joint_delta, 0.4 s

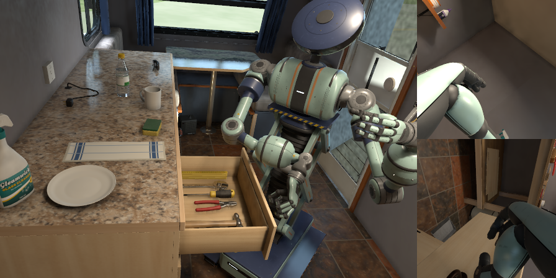R joints 60 -6 -95 93 6 -98 18, 482 122 79, 57 -58 -58, 58 78 -22, 14, tips 17 26 106, 18 68 108, 6 43 75, -10 40 66. L joints 36 34 19 118 75 -58 73, 538 300 550, 35 -93 13, -90 -38 -22, 96, tips 15 12 123, 21 -106 124, 4 -106 125, -13 -107 122. Torso joints 340. Camera 1340 406 858, -71 -49 -51, -61 79 9

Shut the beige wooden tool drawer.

R511549513513507535484501t500499500i500500500m500500500r500500500
